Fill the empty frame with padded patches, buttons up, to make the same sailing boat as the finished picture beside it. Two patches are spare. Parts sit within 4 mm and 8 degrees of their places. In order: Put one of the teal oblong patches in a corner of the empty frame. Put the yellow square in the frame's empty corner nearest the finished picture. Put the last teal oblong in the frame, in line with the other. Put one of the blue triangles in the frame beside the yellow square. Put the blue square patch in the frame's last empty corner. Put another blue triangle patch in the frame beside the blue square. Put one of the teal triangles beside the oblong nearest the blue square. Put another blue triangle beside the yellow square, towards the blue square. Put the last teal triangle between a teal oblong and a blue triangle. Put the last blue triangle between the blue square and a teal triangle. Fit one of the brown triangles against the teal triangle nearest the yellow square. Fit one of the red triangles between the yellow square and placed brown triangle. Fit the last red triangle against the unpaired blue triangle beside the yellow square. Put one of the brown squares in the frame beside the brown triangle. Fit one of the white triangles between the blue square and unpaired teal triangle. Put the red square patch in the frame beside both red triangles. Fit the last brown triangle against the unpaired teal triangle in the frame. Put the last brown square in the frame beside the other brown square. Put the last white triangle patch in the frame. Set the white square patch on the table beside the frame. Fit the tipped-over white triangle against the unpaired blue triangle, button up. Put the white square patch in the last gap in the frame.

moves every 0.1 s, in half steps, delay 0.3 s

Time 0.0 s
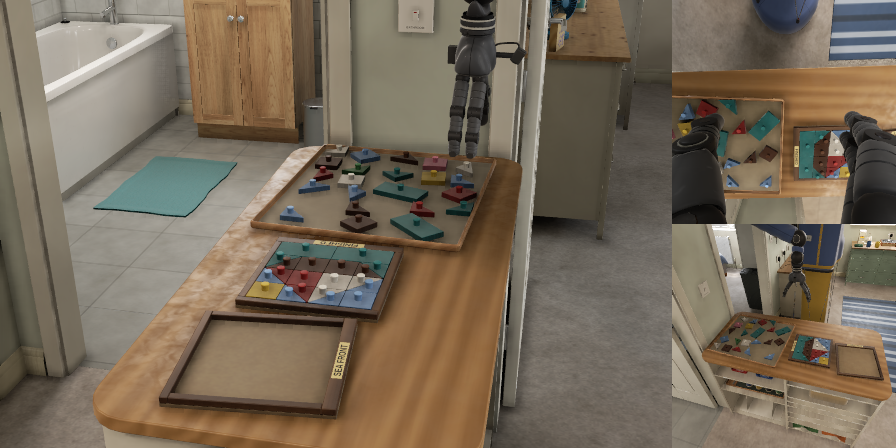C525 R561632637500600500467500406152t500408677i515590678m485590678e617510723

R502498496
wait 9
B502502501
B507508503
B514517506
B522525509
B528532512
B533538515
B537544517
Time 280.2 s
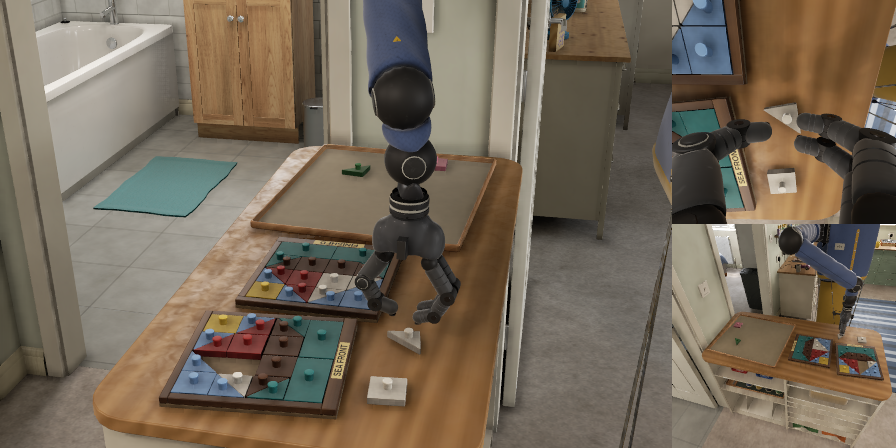C525 R526681557499600500596501470027t500474659i515524660m485524660e517534643

R500518500500504500500
R498528500i500495500m500495500
R498534498500504500500t500503500i500495500m500495500
R498534498t500503500i500495500m500495500
R498532498t500503500i500495500m500495500
R496524498t500504500i500495500m500495500
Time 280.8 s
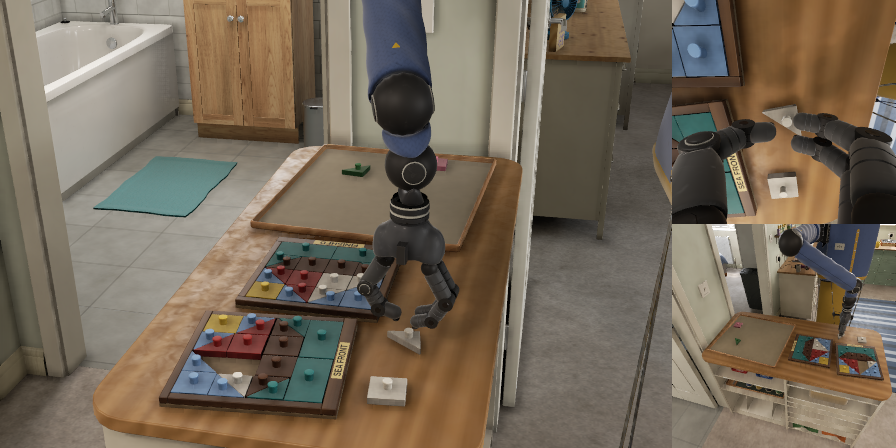C525 R526685558499600500595501469016t500480659i515519660m485519660e516539642

R498518500t500504500i500495500m500495500
R498510500t500504500i500495500m500495500
Rt500499500i500495500m500495500
Rt500500499i500500499m500499499
Rt500501499i500500499
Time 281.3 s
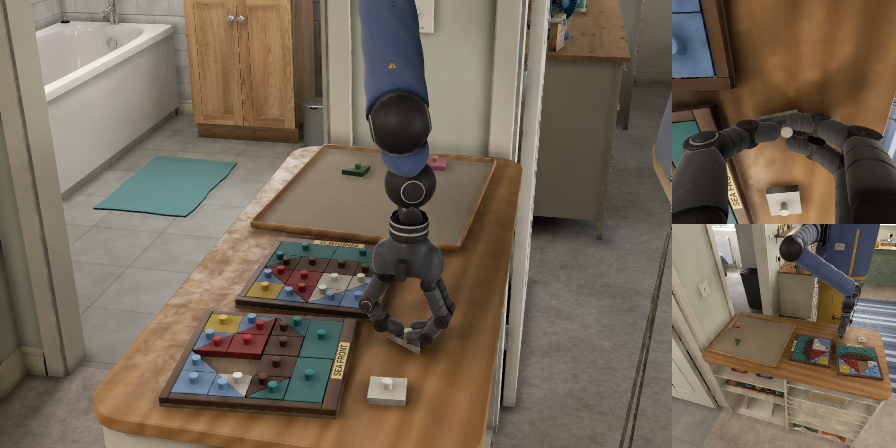C525 R526691558499600500595501468004t500485659i515511660m485511660e516543642

Rt500502499m500500499
Rt500503499i500498500m500498500
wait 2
R498494498
R498482498e509472522
R496470498
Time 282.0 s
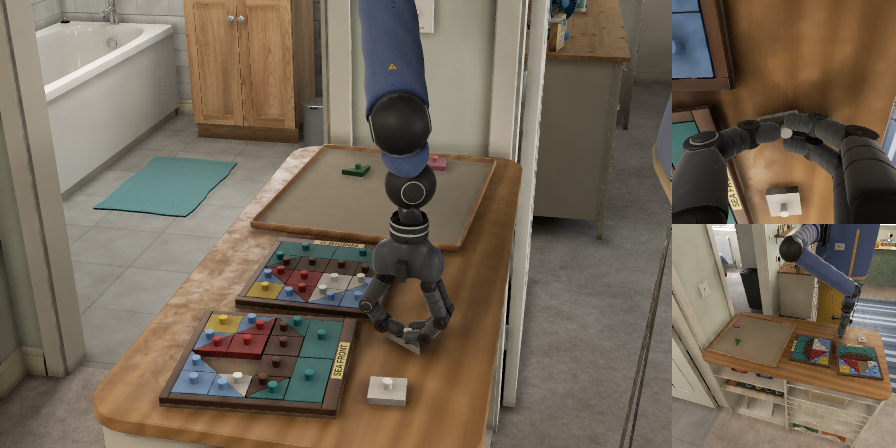C525 R526691558499600500595501468002t500485658i515509660m485509660e516543642

R490462498
R472464495
R452470488
R423480483500502498500
R399488478500504498500e504482502
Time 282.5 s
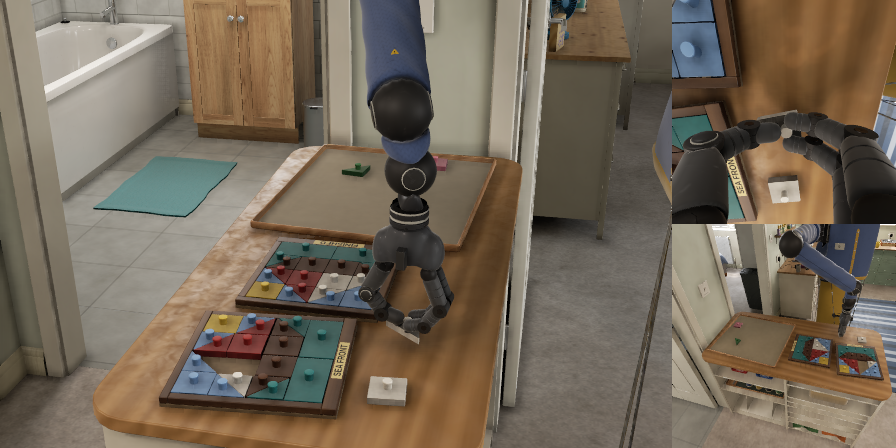C525 R525683557499600500595501468002t500485658i515509660m485509660e516535643

R383498473500504500500e500486494
R375502471500504502500e497498486
R371502472500504502500e495504482
R371504472500504502500e495500480
R373506472500504502500
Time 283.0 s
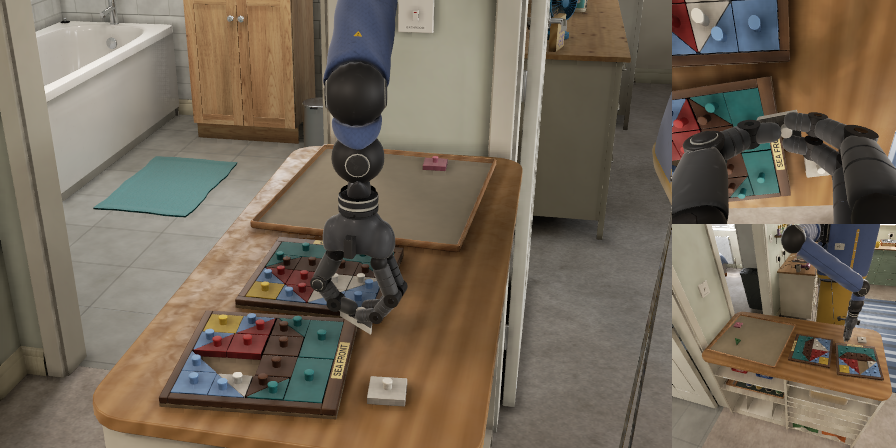C525 R500679552500600500594500465002t500485658i515509660m485509660e515533636

R375506473500504502500
R381506475500504502500
R395510479e493510466
R421514483502502502500
R442516487
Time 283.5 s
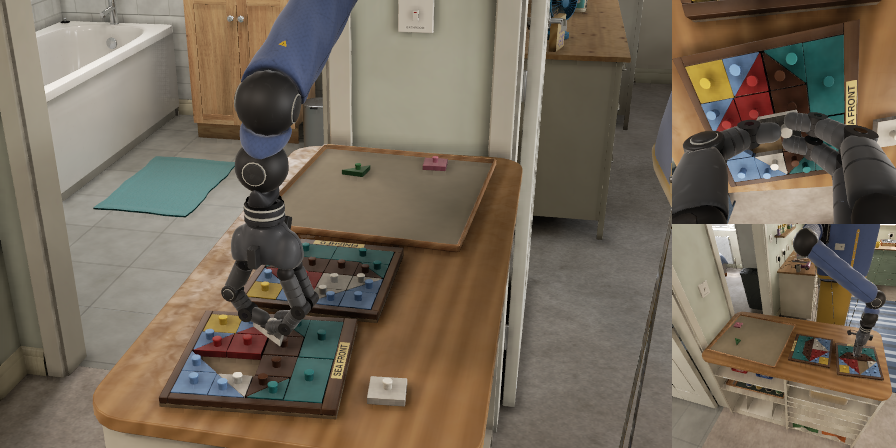C525 R466679545501600500592499462002t500485658i515509660m485509660e511537620

R466518493500502502500
R482516497
R492514500
hold
R498508498
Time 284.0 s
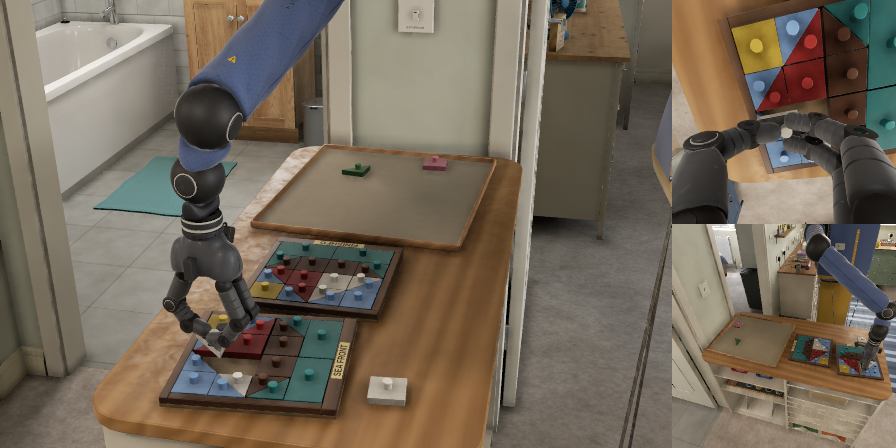C525 R450682542501600500592499460002t500485658i515509660m485509660e510542610

hold
hold
hold
hold
hold
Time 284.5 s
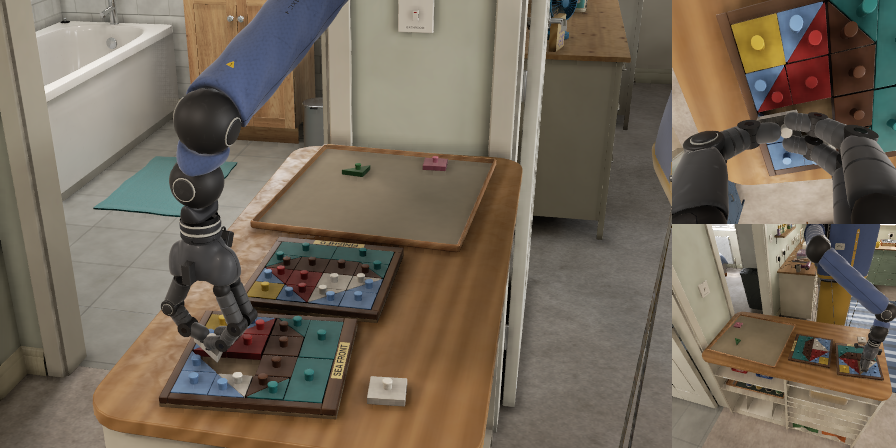C525 R450683542500600500592500460002t500485658i515509660m485509660e509542610

hold
R496512498
R494520498500498500500
R496526498
R496526498
R496524498
R496520500
R494516500
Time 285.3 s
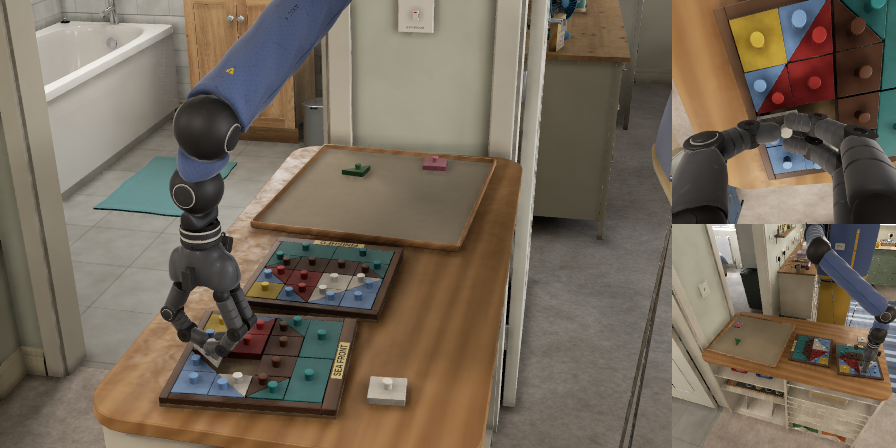C525 R450686542500600500592500461002t500485658i515509660m485509660e509545610

R494512500
R494508498
R496506498
hold
R496506500
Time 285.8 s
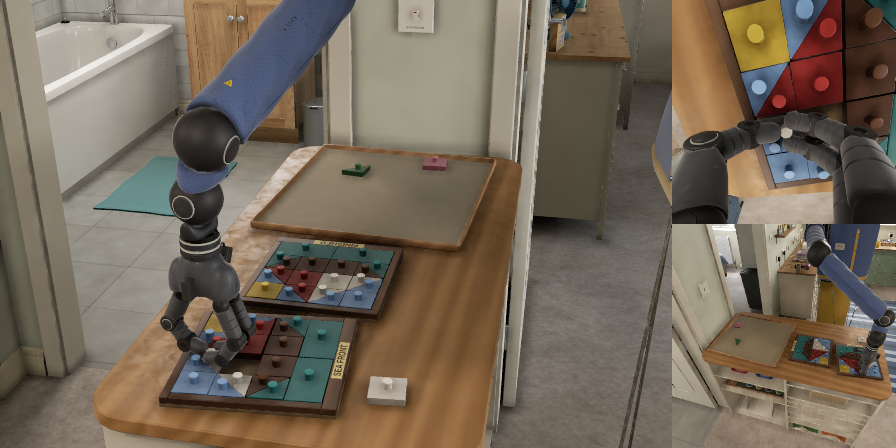C525 R449690542500600500592500461002t500485658i515509660m485509660e509548609

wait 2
R496508500i500499499m500499499
R498510500t500498500i500505500m500504500
Rt500493501i500510500m500510500
Rt500492502i500512501m500512501
R496506498t500492502i500511501m500511501
R496502498t500493502i500508501m500508501
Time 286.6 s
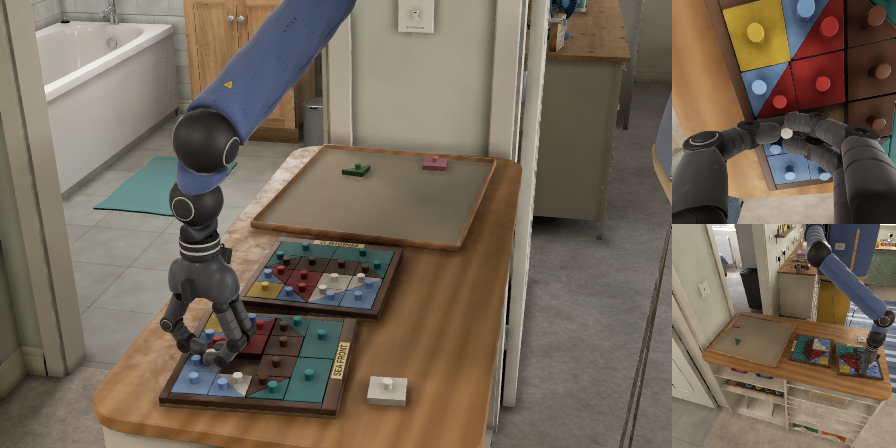C525 R449690542500600500592500461006t500484658i515513659m485512659e509548609

R498500498t500494501m500506500
R498498500i500501500m500501500
R498498498t500500499i500498500m500498500
Rt500502499
Rt500503500
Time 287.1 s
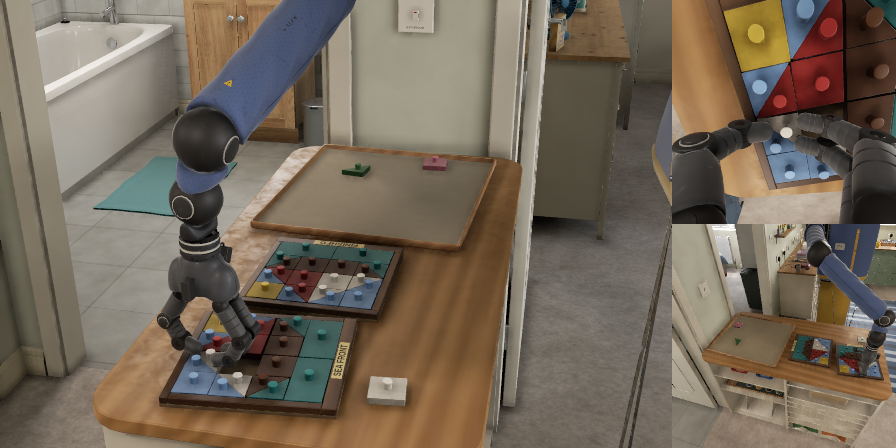C525 R449689542500600500592500461028t500474659i515524660m485524660e509547609

Rt500502500i500499500
R496504498
R496498500
R498488500
R500480498500498500500
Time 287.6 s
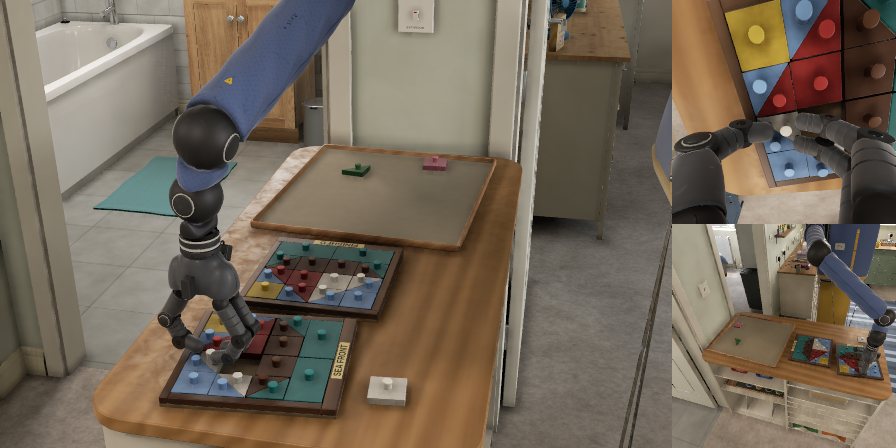C525 R449689542500600500592500461023t500477659i515522660m485522660e509547609

R504476494500496500500
R522478491502488500500e505458528
R545480484502476500500e507450534
R575488475500462498500e508448540
R601494468500450498500
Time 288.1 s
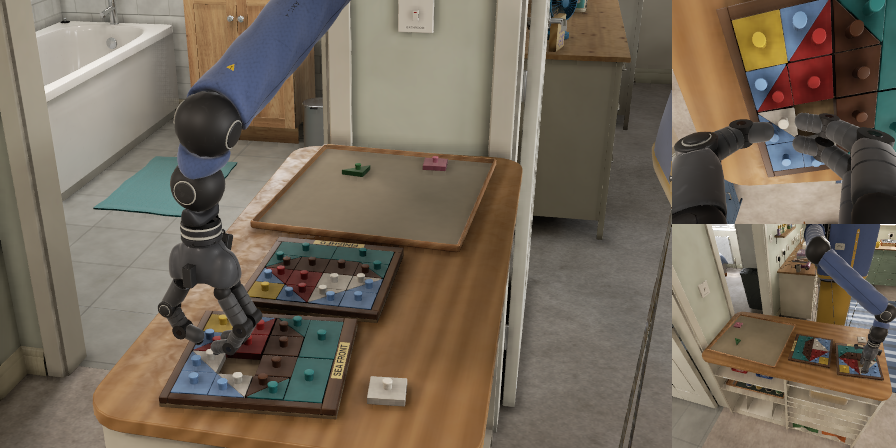C525 R451682541499600500594501465023t500477659i515522660m485522660e510541611

R620500463500442498500
R630502460500438498500
R634506460500436498500e508454506
R630508460500436498500
R620510463500440498500
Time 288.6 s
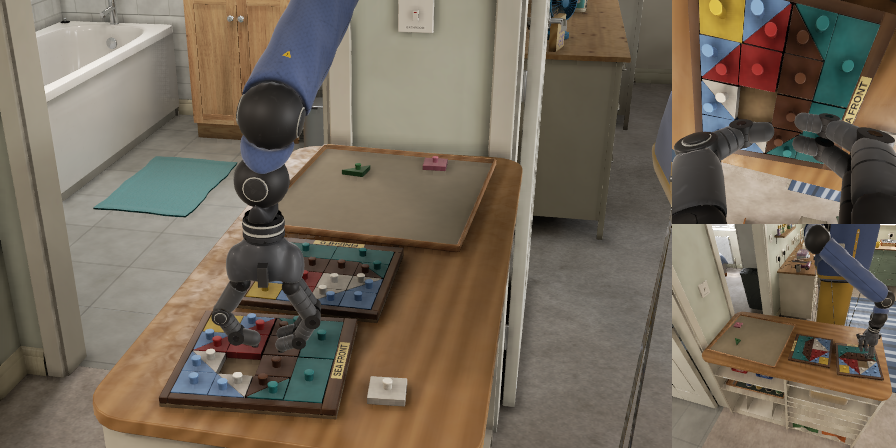C525 R480680533499600500599501512022t500477659i515522660m485522660e511531612

R606512465500448498500
R581514474500460498500e503484486
R557518480500472498500
R530518489500484498500
R512520495500492498500
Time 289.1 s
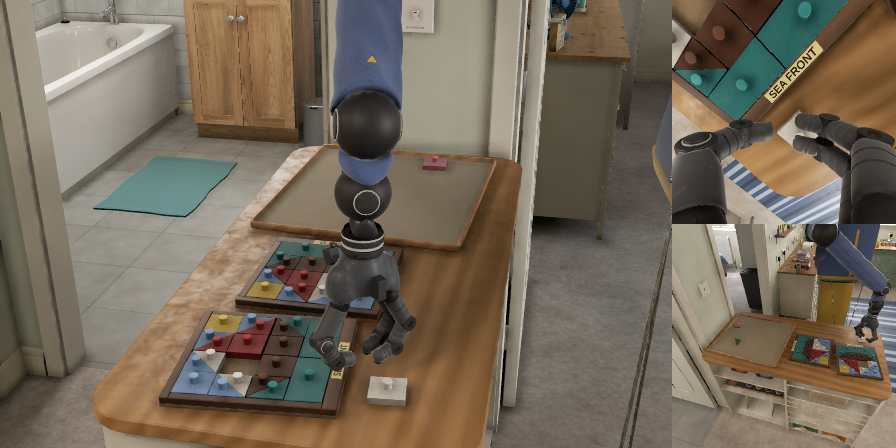C525 R511681523499600500581501559022t500477659i515522660m485522660e511525602

R502516496
R498510498
hold
hold
hold
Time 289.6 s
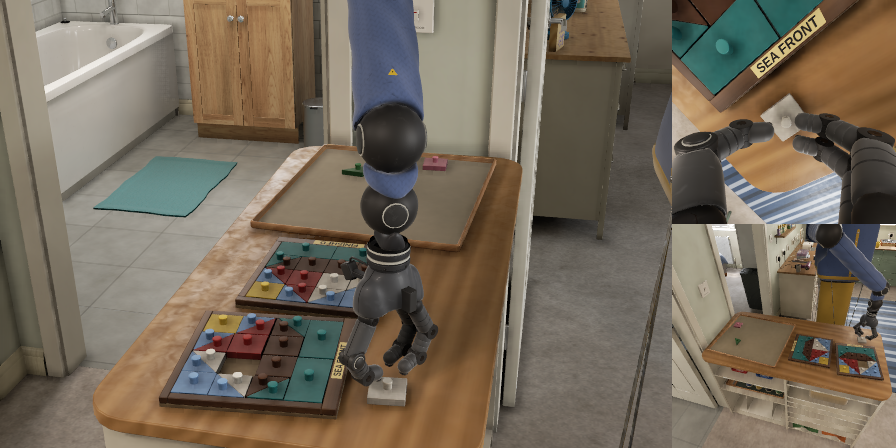C525 R516685522499600500575501566022t500477659i515522660m485522660e511527600

R496512498t500504500i500495500m500495500
R496522498
R496530498t500504500i500495500m500495500e497528530
R496532500t500504500i500495500m500495500e494548546
R498526500i500495500m500495500e496538538
R498518498t500504500i500495500m500495500
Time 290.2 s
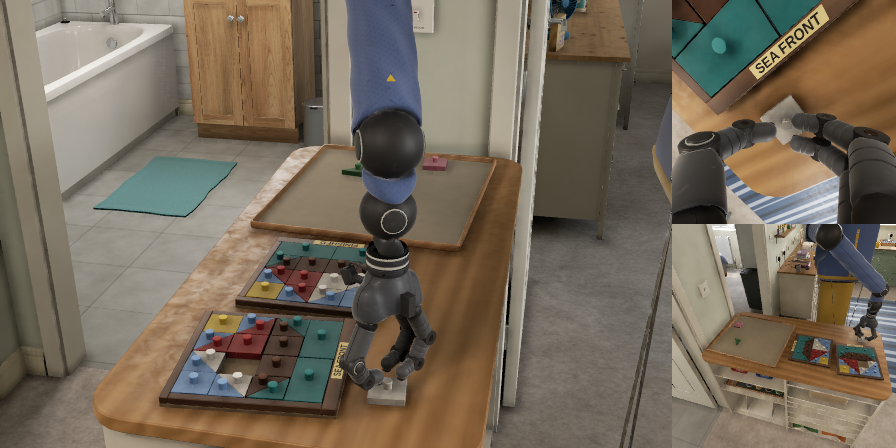C525 R516688522499600500576501566014t500481659i515517660m485517660e510531600

R498512498t500504500i500495500m500495500
Rt500504500i500495500m500495500
Rt500499500i500498500m500500501
Rt500500498i500500499m500500499
Rt500501498i500500499m500499499
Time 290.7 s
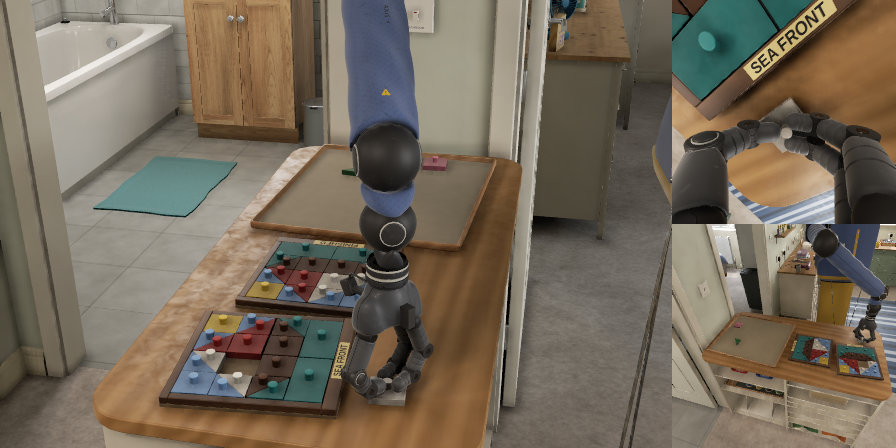C525 R516691522499600500575501566002t500486659i515510660m485510660e510537603

Rt500503499i500499499
Ri500499500
hold
R496504498
R496496498
R498484498
R496470500
R490462502
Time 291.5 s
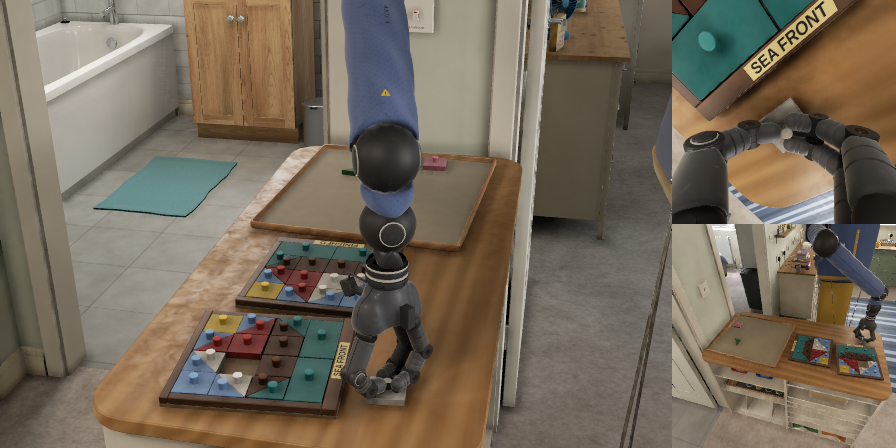C525 R516691522499600500575501566002t500486658i515510659m485510659e510537603

R476464505
R460470508
R433480515
R411490522e506476538
R395498525e505484534
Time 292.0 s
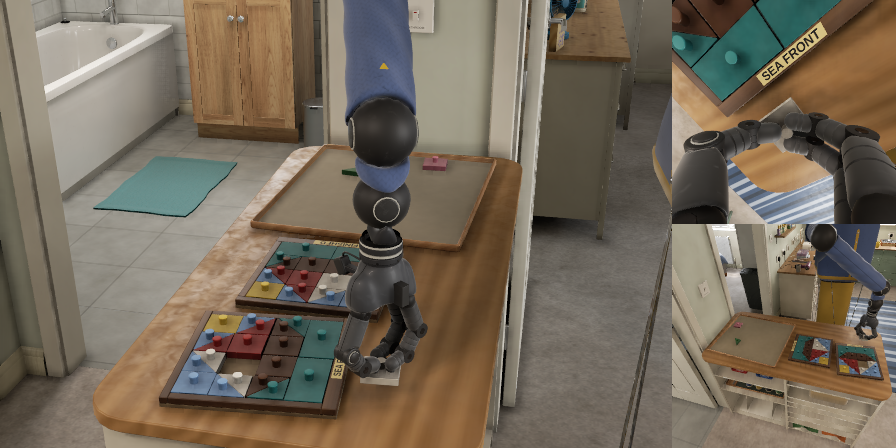C525 R511681523499600499576501566002t500486658i515510659m485511660e511529606

R389502527e504488536
R387504529
R387504529
R395506525
R409510522e499518526
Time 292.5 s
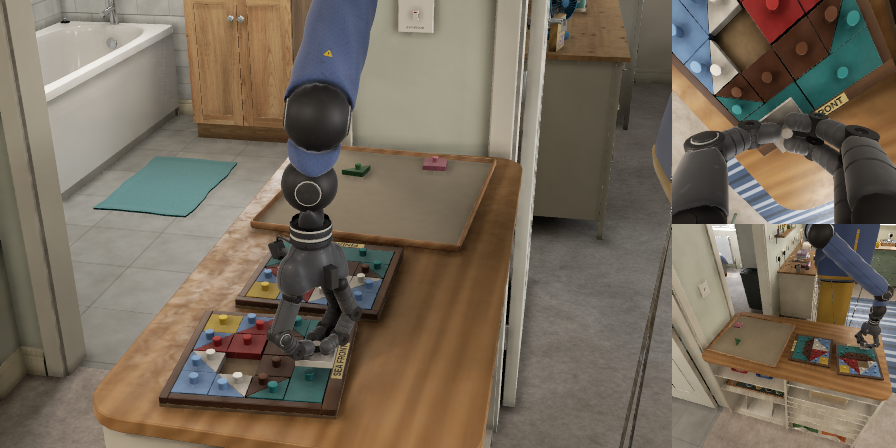C525 R484679531500600500576500566002t500486658i515510659m485511660e511527609

R429514517e498530536
R449514514e499526532
R470514507e501508526
R484514499
R494512498
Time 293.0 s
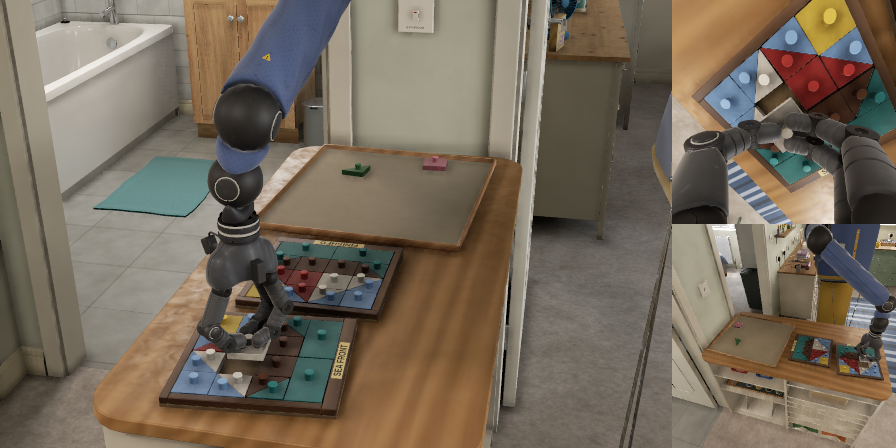C525 R463681537500600500576500566002t500486658i515510659m485511660e510533610

R496508498
hold
R498506500500502500500
hold
hold
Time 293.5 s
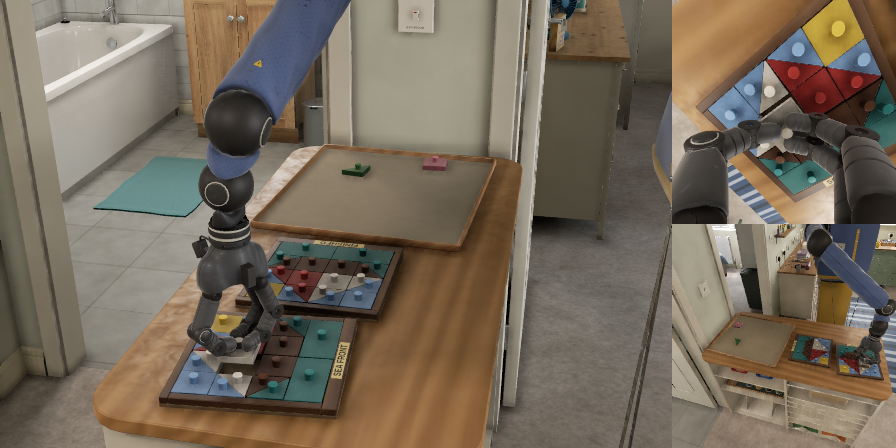C525 R460683537500600500575501566002t500486658i515510659m485511660e510536609

hold
hold
R496504498
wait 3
R496512498500498500500
R496520498500496500500
R496526498
R498528498
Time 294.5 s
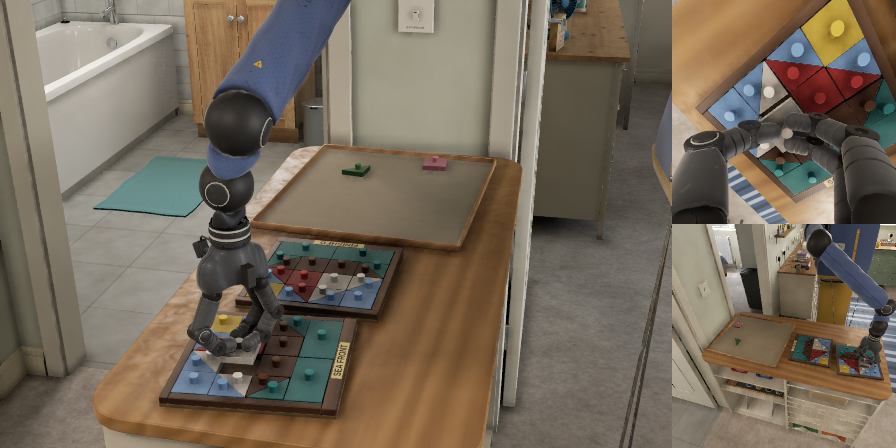C525 R460683537499600500576501565002t500486658i515510659m485511660e510537610

R498528500
R496522500
R496516500
R496512498
hold
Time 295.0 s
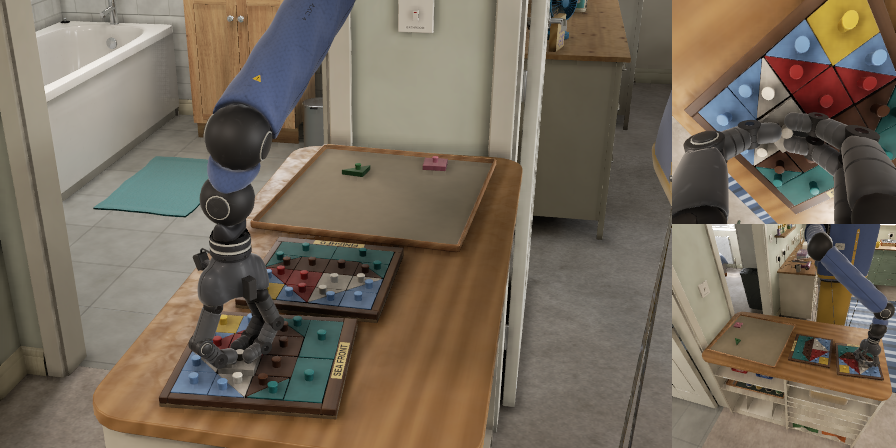C525 R460689537499600499575501566002t500486658i515510659m485511660e509541609

hold
R498508500
R498510500t500498500i500503500m500502500
Rt500492501i500510501m500510501
Rt500488502i500512501m500512501
R498498498t500488502i500514501m500514501
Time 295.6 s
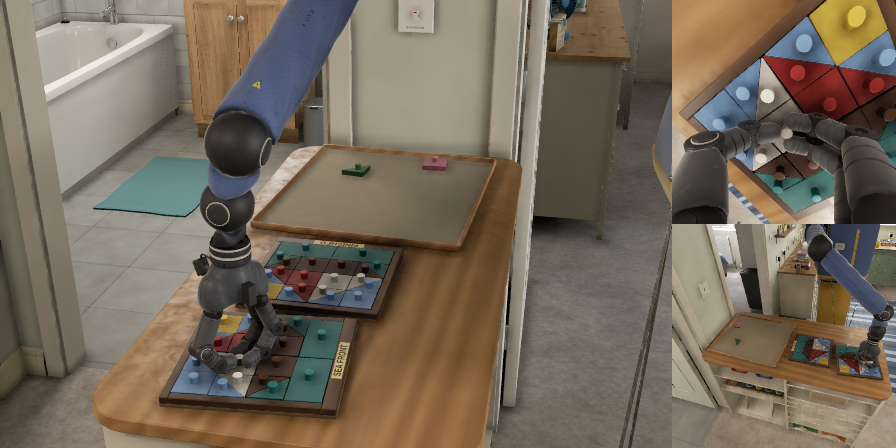C525 R460690537499600499575501566002t500486658i515510659m485510659e509542608

R498488498t500489502i500513501m500512501
R496474498t500495500i500507500m500506500
R498460500t500500499i500501500m500501500
R506442498t500502499
R516426495
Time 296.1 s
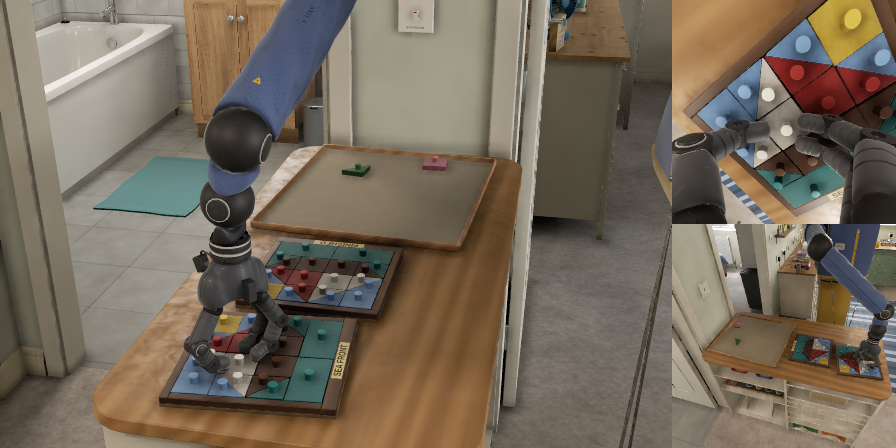C525 R460688537499600499575501566033t500471660i515526660m485526660e510541609

R526416493e516418541
R538414492e518420541
R547416488
R546426490
R538444492
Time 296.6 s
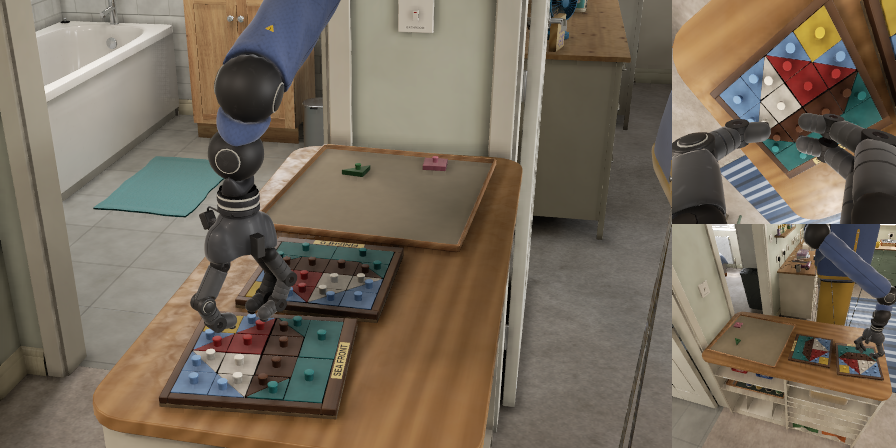C525 R466665536498600500575501566031t500473659i515526660m485526660e512523614

R530462493
R518480493
R506492496
hold
R498502498
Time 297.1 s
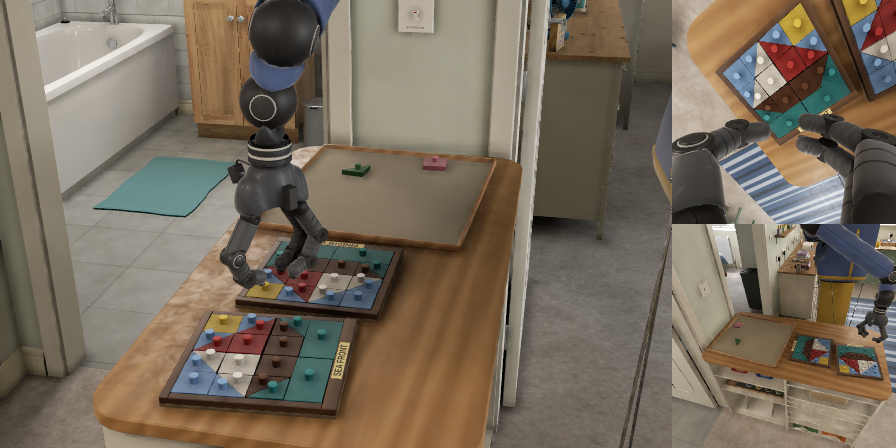C525 R477651534499600499575501566031t500473659i515526660m485526660e515512618

hold
hold
hold
hold
hold
